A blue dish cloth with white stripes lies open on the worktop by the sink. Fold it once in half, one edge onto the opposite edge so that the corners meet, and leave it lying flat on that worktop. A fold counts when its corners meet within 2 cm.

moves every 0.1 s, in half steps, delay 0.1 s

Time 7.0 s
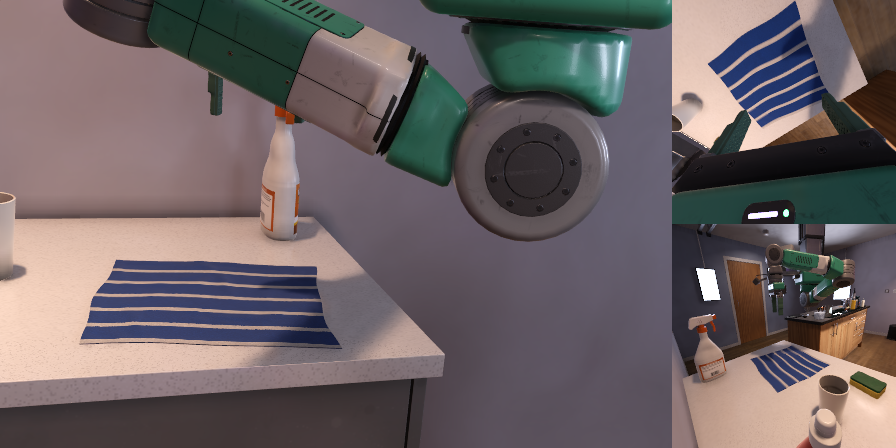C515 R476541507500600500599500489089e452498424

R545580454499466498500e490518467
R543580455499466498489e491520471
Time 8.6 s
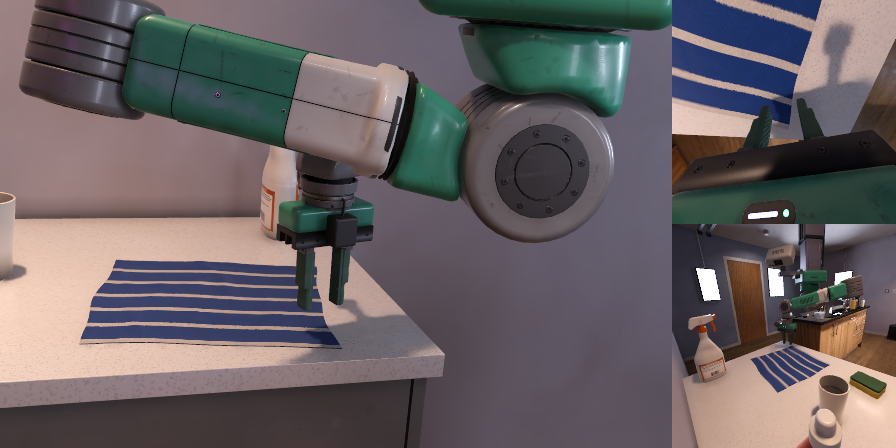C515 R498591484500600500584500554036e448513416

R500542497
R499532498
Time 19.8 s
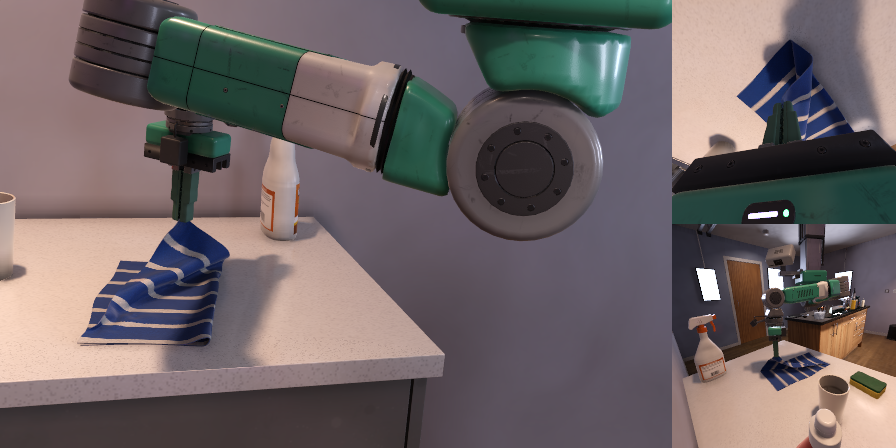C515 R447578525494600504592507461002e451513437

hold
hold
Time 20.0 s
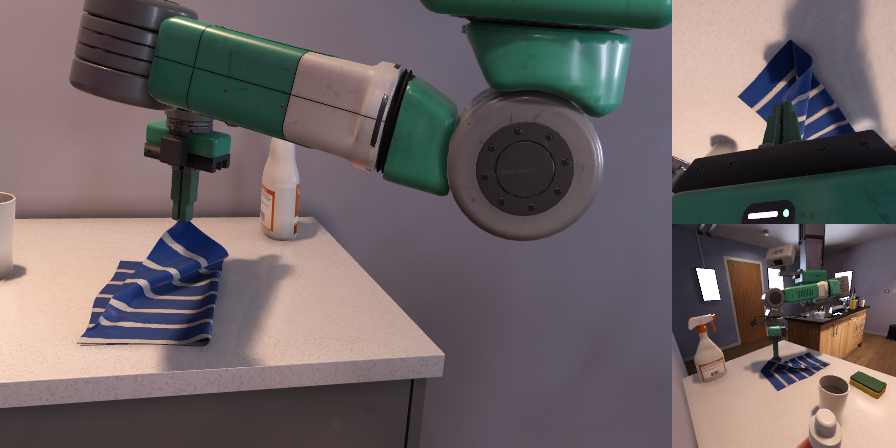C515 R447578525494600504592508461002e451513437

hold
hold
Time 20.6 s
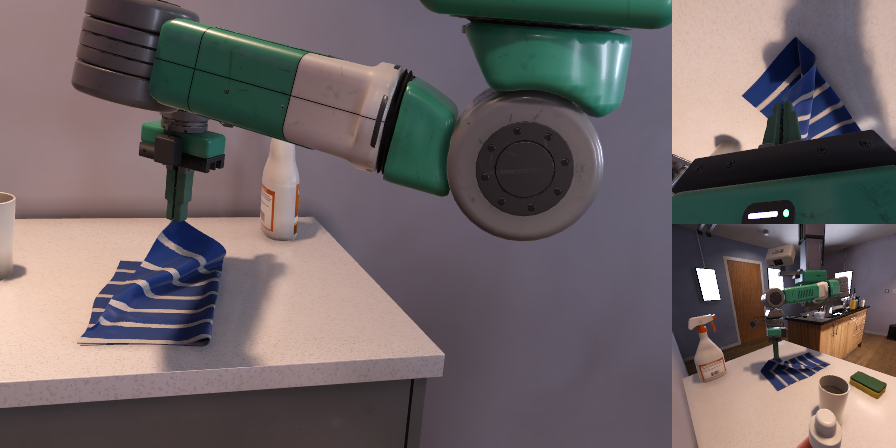C515 R441579528492600505590509457002e452515439

R422550532502522506500e507536533
R431566527502520506500e507542530
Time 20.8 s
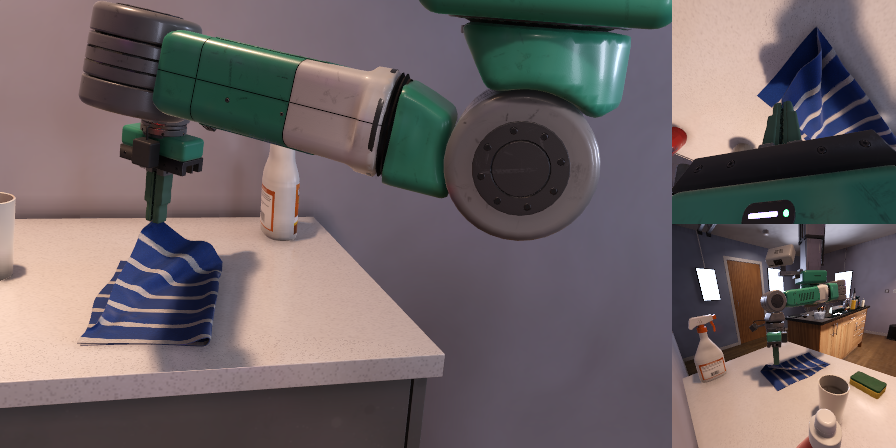C515 R433583531491599506586510451002e452519442

R444572524504518507500e506544526
R463568513502516506500e504540515
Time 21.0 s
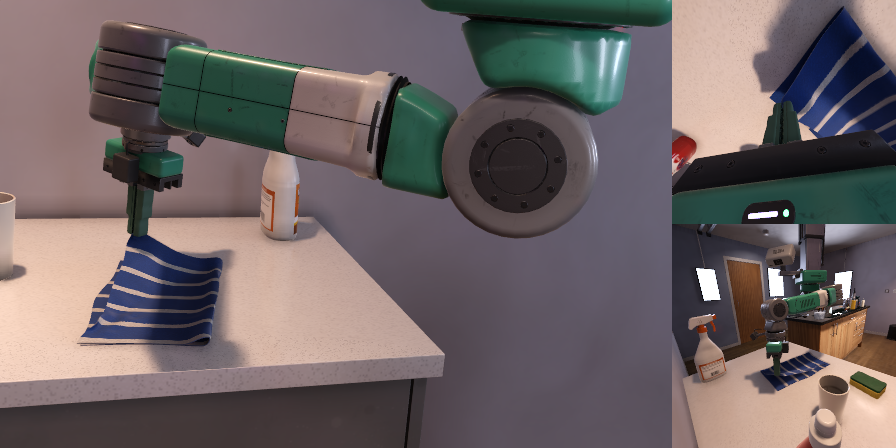C515 R427590533490599507583512445002e453523445

R478552508502512506500e502530509
R488530505503506503500e500518500
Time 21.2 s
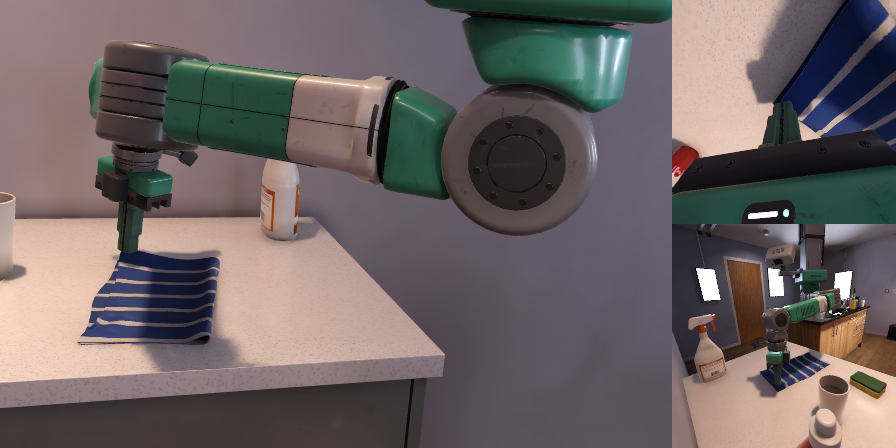C515 R424596534489599508580514442002e454526447

Re499506498
hold
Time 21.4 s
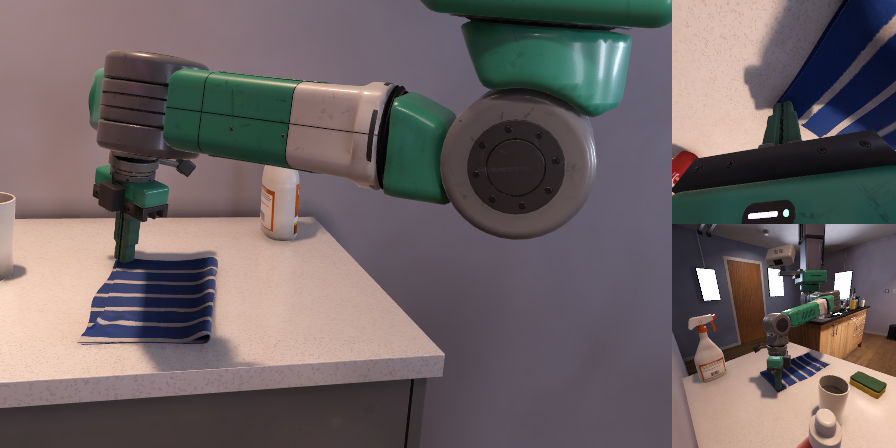C515 R424598535488599509579515441002e454527447

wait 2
R497500503500502500508
R494502505
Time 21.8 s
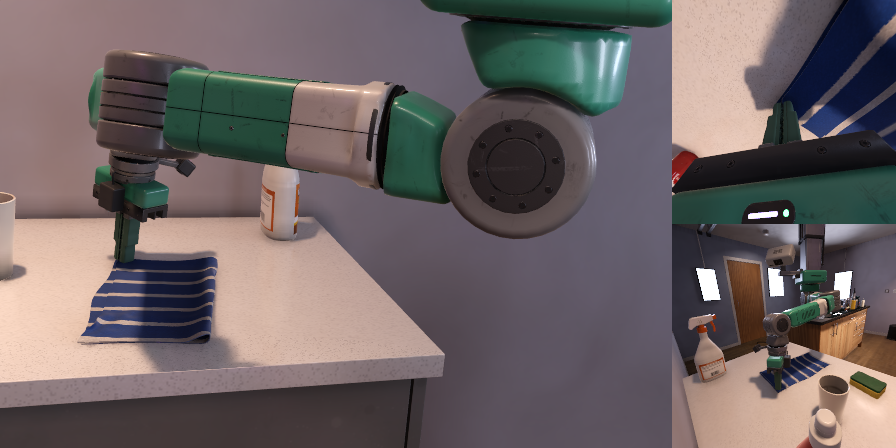C515 R424598535488599509579515441002e454527447

R491504508500500500500
R488504510
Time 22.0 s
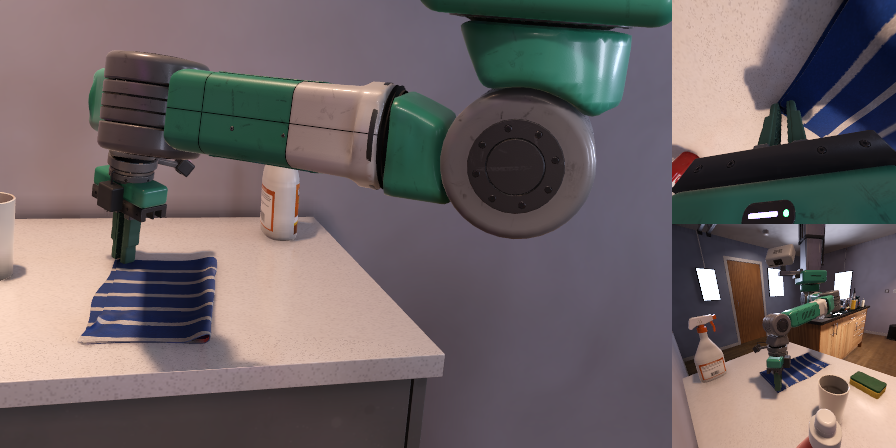C515 R423598535488599509579515441009e454528448

R486502512
R485496510500500500510
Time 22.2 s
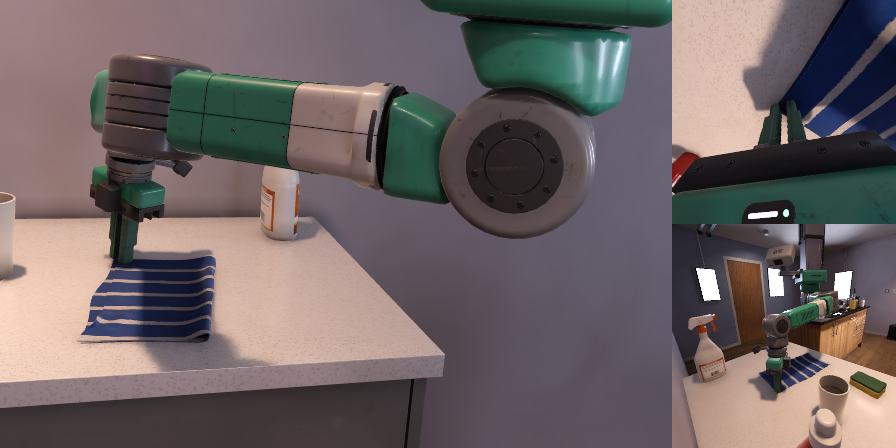C515 R422598536488599509579515441009e455528450

R491474502
R500448494500500500514
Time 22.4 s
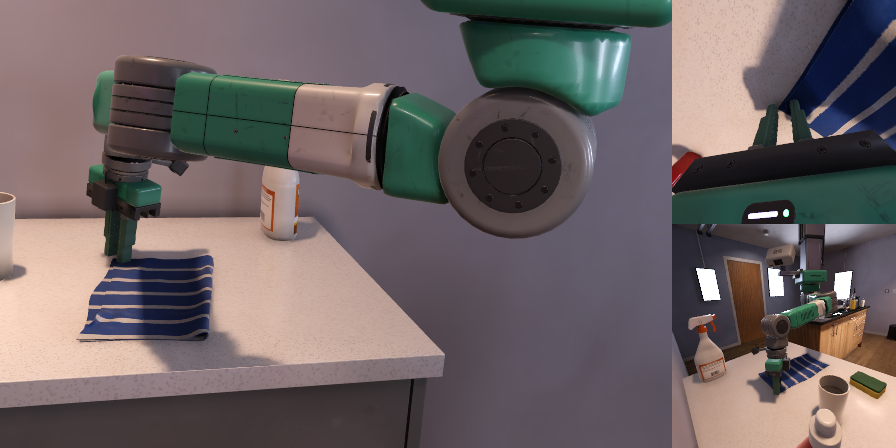C515 R420597537489599509579514441019e455528451

R506422479e488452471
R511408467500500500515e485438455
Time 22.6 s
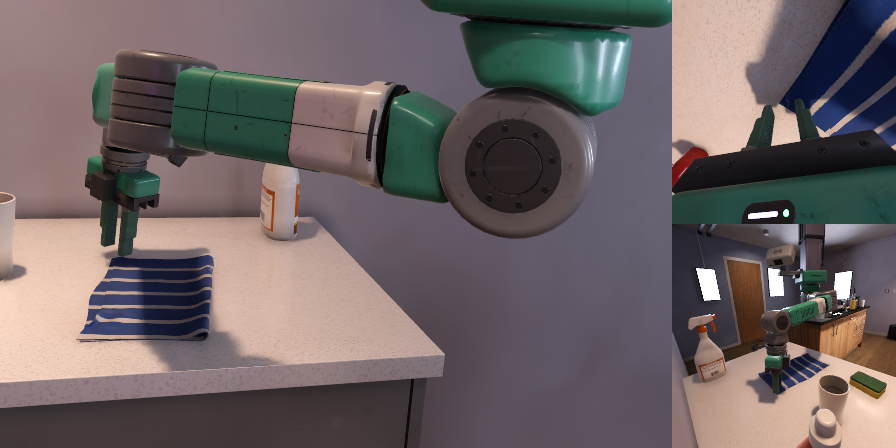C515 R421591536489599509579515441033e454523448

R514406452
R520410444500500500511
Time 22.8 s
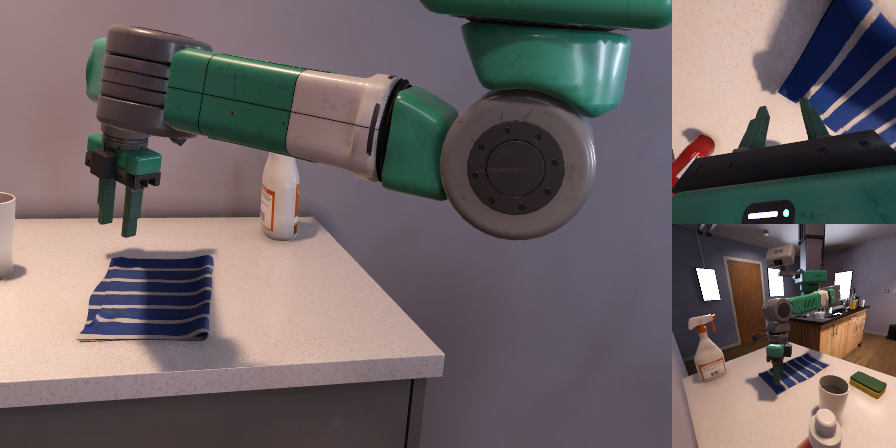C515 R422581532488599509579515441049e452517442

R521422441
R520436446
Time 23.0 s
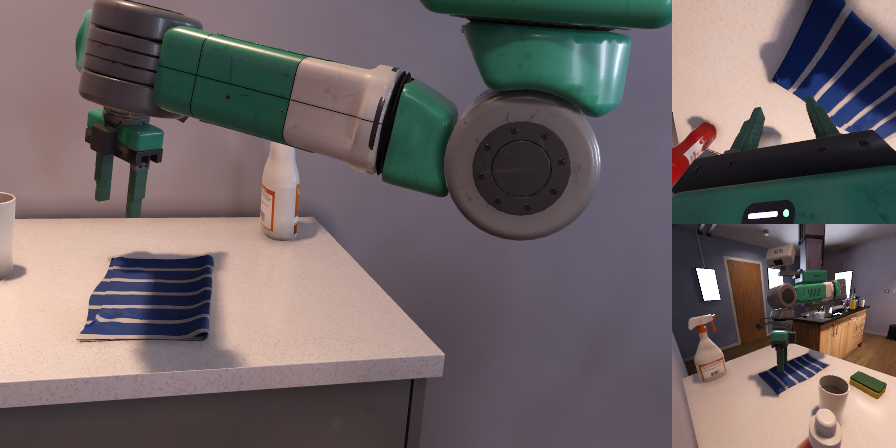C515 R424572527488599510579516441060e451512435

R511464467
R505486488
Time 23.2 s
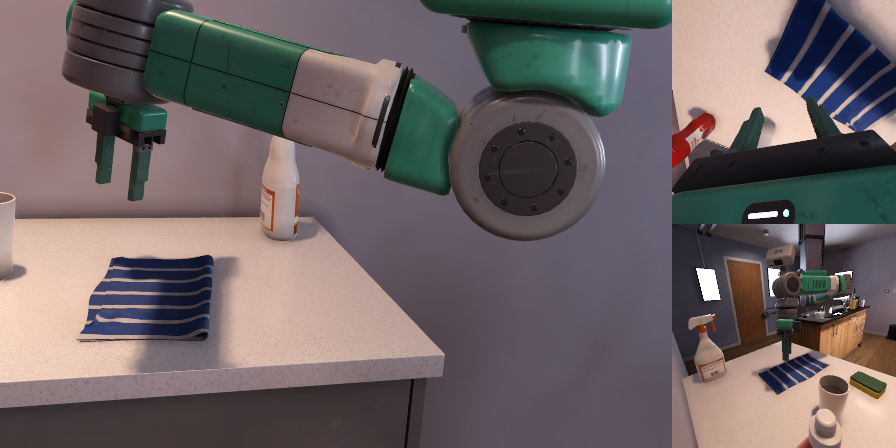C515 R426566521488599510579516441060e450510430

hold
hold
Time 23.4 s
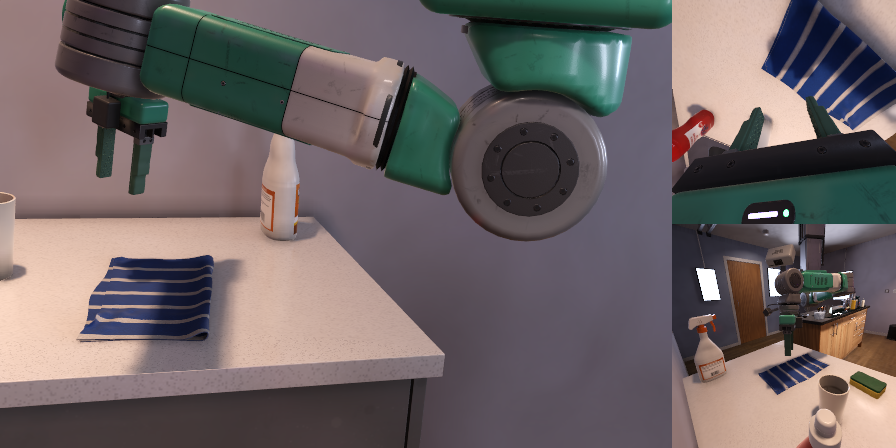C515 R426565521488599510579515441060e450510430

hold
hold
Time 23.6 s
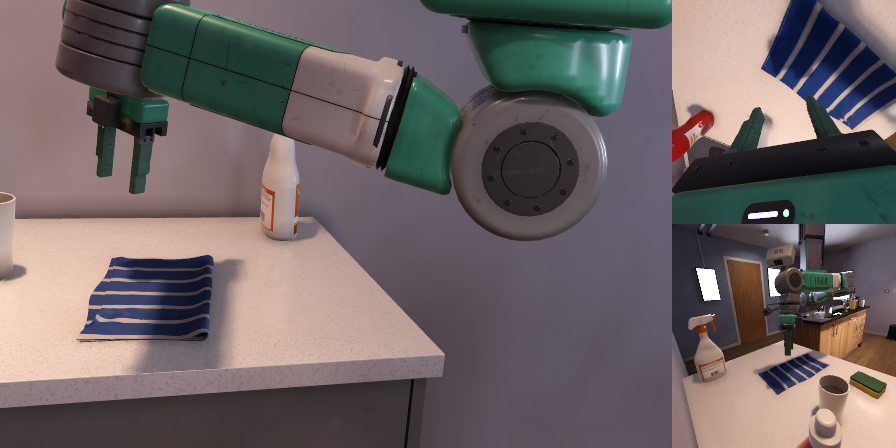C515 R426565521488599509579515441060e450510430

hold
hold
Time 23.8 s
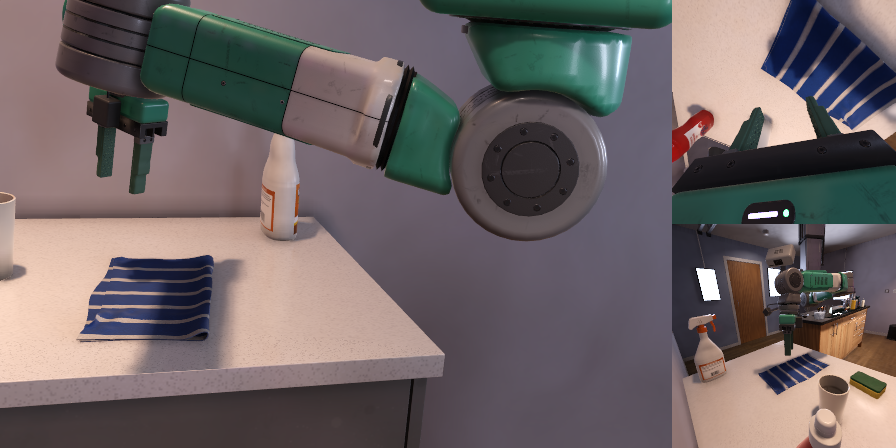C515 R426565521488599509579515441060e450510430

hold
hold
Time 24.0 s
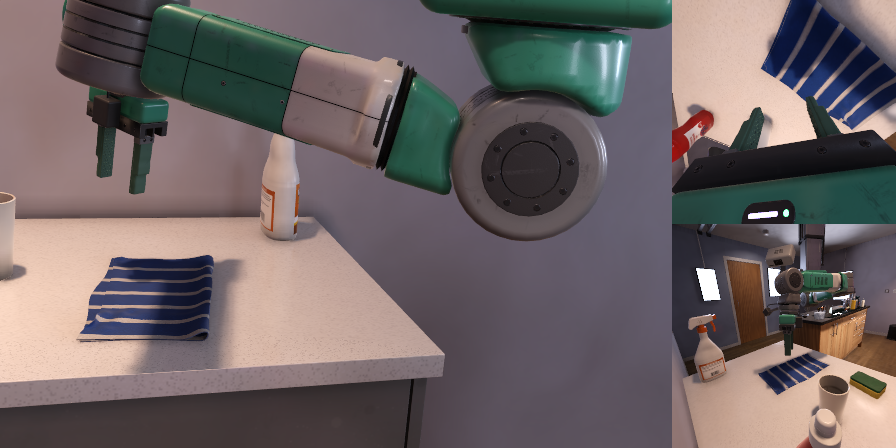C515 R426566521488599509579515441060e450510430

hold
hold
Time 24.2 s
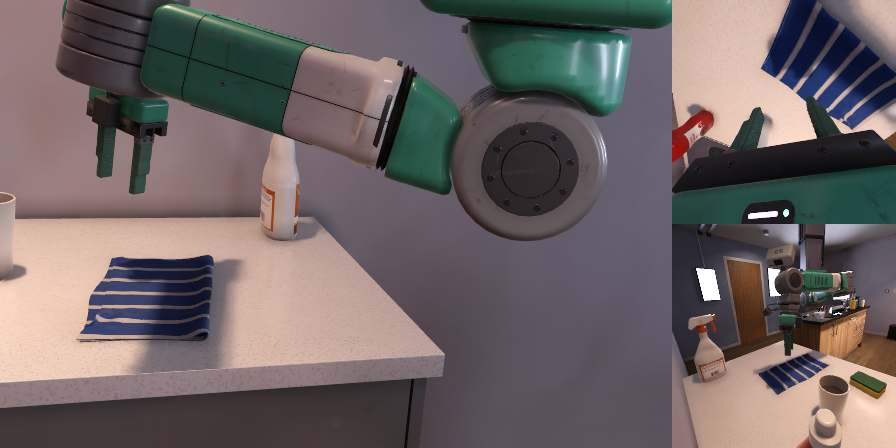C515 R426566521488599509579515441060e450510430

done
